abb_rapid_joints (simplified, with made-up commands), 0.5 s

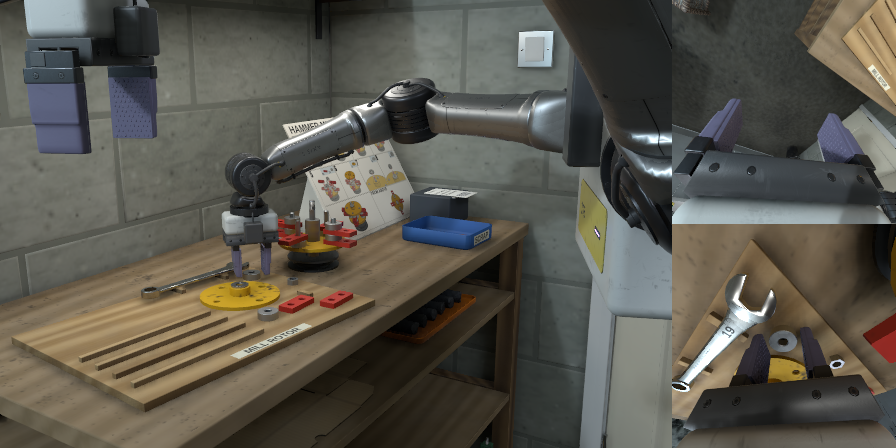R joints 94 38 -114 73 -80 71 -86, 630 -305 34, 0 0 -100, -88 -48 0, 40. L joints -32 137 37 91 129 -85 27, 516 347 352, 0 0 -100, 0 -100 0, 94. Torso joints 424. Base. Camera 214 846 404, 21 -95 -23, -98 -21 -1
T_ROB_R: MoveAbsJ [93.8,38.3,-113.8,72.7,-80.2,70.6,-86.3], v10, fine, tool0;
T_ROB_R: g_MoveTo 39.8;
T_ROB_L: MoveAbsJ [-32.1,137.4,37.2,90.8,128.7,-85.1,27.2], v10, fine, tool0;
T_ROB_L: g_MoveTo 94.0;
Set_torso [424.0];
Set_base [0.0,0.0,0.0];

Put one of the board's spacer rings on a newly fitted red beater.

T_ROB_R: MoveAbsJ [93.3,38.3,-113.7,72.7,-80.8,69.8,-86.4], v20, fine, tool0;
T_ROB_R: g_MoveTo 0.0;
